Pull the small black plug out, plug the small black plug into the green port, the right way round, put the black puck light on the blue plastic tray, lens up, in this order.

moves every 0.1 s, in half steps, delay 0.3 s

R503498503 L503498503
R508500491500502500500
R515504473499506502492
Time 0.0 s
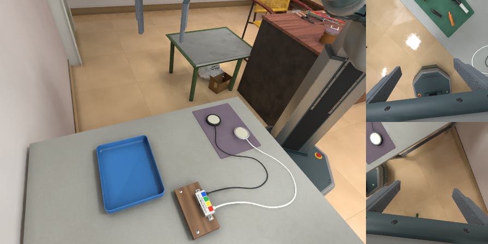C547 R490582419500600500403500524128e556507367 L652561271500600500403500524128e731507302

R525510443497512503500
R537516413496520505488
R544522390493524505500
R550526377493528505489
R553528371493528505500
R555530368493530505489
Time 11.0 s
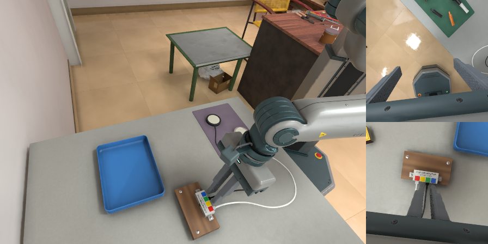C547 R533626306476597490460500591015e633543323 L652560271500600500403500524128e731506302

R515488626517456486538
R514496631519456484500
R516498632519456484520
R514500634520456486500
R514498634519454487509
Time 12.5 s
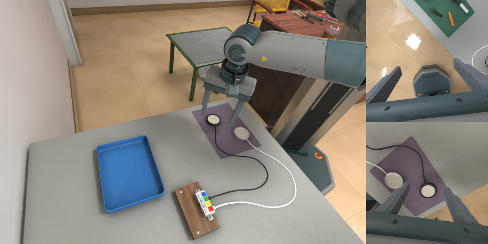C547 R541622373502599514404497529084e614541325 L652560272500600500403500524128e731506302

hold
R502498504
hold
hold
R502512501500498500496
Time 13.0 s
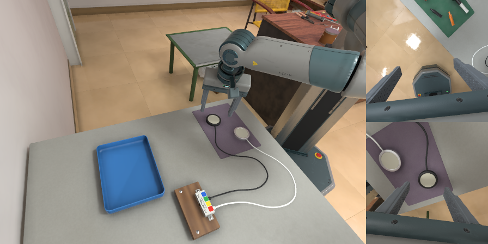C547 R542625379504598520402500517084e612544326 L652561271500600500403500524128e731506302

R500528503
R500540503
R500544503
R502538501
R502530501
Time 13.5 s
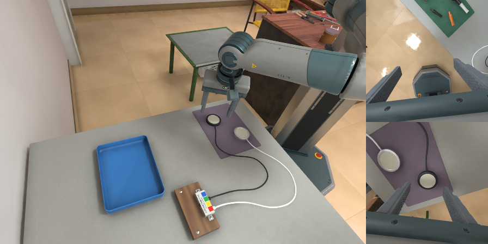C547 R541628379503598520401500516080e612546326 L652560272500600500403500524128e731506302

hold
hold
R502502501
hold
hold
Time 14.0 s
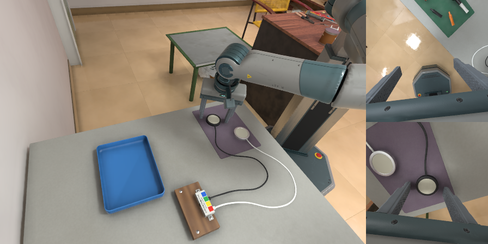C547 R541634379504598520401500516080e612550326 L652560271500600500403500524128e731506302

hold
R502498501499500502467
hold
hold
R504498501500500500500
hold
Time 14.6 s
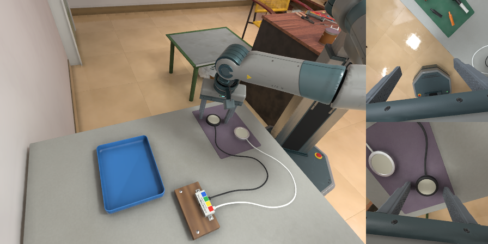C547 R541634379503598520401500516072e612550326 L652560271500600500403500524128e731506302

hold
R502498501500500500504
R502494501
R500482500e503482497
R495464496e498474499
R485440487500492500500e500458497
R470426477500484500500
R447432457500470500500
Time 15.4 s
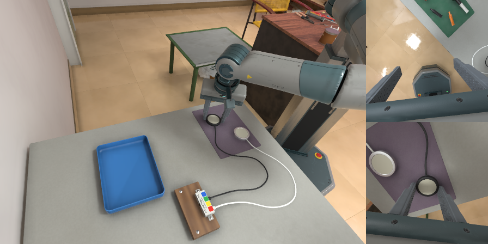C547 R541633379503598520401500516054e612548326 L652561271500600500403500524128e730507302

R425452441500460500500
R409472427500450500500
R402486421499446502500
R400492420499444502500
R400496417500444503500
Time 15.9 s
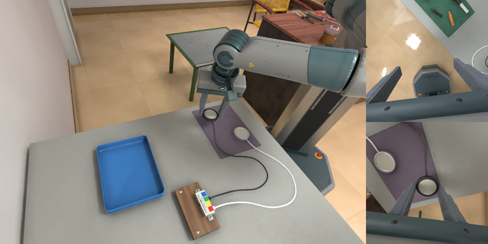C547 R533622372501598520400500501054e608542327 L652560272500600500403500524128e730507302

R400496417499444502500
R400498417499444502500
R400498417497444503500
R400498417497444503500
R401496415497444503500
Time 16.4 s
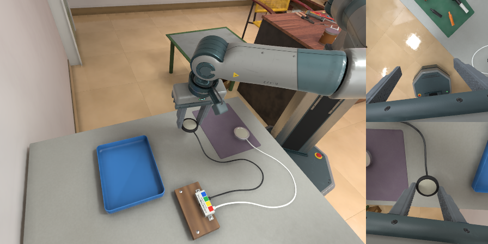C547 R515622358494598520405501469054e602543329 L652560272500600500403500524128e731506302

R401496415499444502500
R400498414499444502500
R401502415496444502500
R406508419496444502500
R414514426496446502500
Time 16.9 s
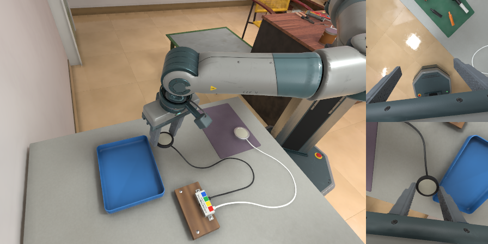C547 R494621341487598517425501434054e586545336 L652560271500600500403500524128e731506302

R430518440496452502500
R451518455496460502500
R472512474496472502500
hold
hold
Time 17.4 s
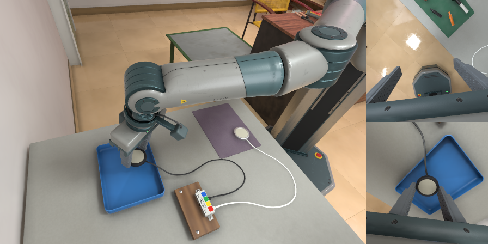C547 R477624326482598511452501412054e568548347 L652560271500600500403500524128e731506302

hold
R502498501500500500500
hold
R503496503
R503498503
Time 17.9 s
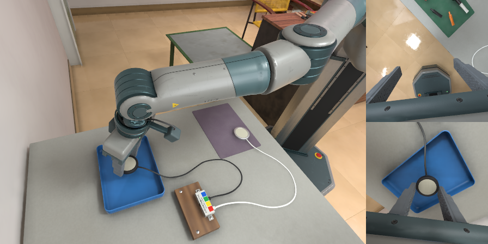C547 R474625324481598508460499408054e567549349 L652560271500600500403500524128e731506302

R505512504
R505528504
R506538505
R505538504
R505530504
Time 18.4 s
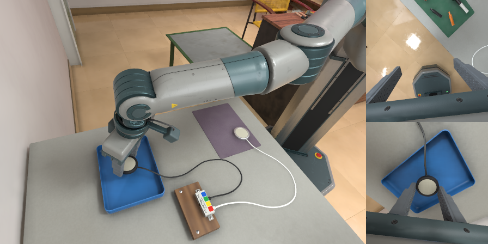C547 R474626324481598508460500408054e566549349 L652560272500600500403500524128e731506302

R503522503
R503512503
hold
hold
hold
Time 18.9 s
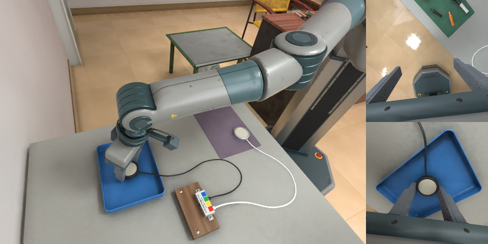C547 R474633324481598508460500408054e566553350 L652561271500600500403500524128e731507302

R504500501500500500522
hold
hold
hold
hold
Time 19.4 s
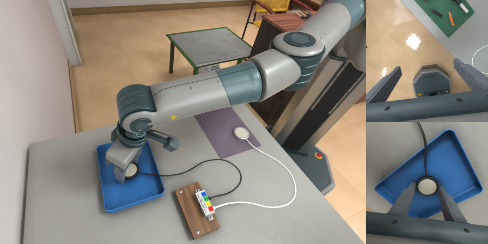C547 R474634324481598508460500408071e565554351 L652560271500600500403500524128e731507302

hold
R505476504
R505450504
R508412507
R515382510
R530368520
R545370531
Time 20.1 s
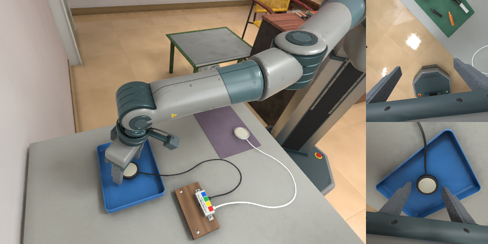C547 R474631324481598508460500408076e566553350 L652561271500600500403500524128e731507302

R548390533
R545418531
R531450522
hold
R508488507
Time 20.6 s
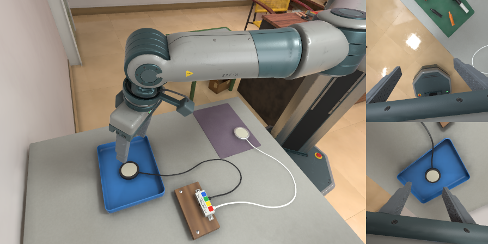C547 R480608328480598507460499408076e575538342 L652560271500600500403500524128e731506302

hold
hold
hold
hold
hold
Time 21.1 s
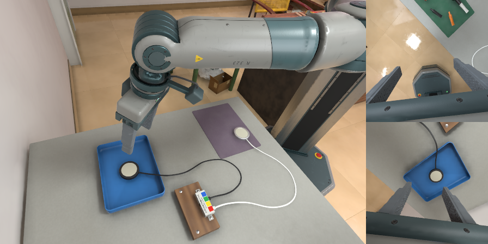C547 R482604330481598508460500408076e579534339 L652561272500600500403500524128e731507302

hold
R504496501
hold
hold
hold
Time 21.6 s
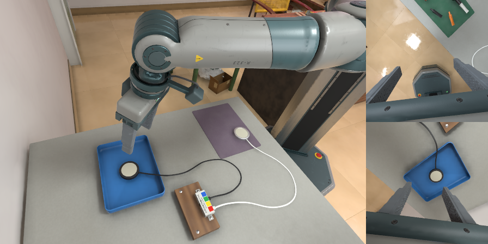C547 R482604330481598508460500408076e579534339 L652560271500600500403500524128e731506302

hold
hold
hold
hold
hold
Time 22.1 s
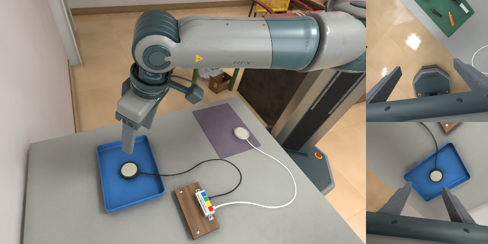C547 R482604329481598508460500408076e579534339 L652560271500600500403500524128e731506302

done
